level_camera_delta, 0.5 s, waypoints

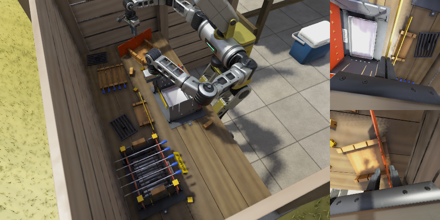R -257 957 1297, 0 100 0, -68 0 73, 26. L -82 891 750, 0 100 0, -93 0 -37, 2. Base. Camera 1096, -3 83 56, 100 4 0

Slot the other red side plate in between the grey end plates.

R500500500 L570508531501497499498 B500500500
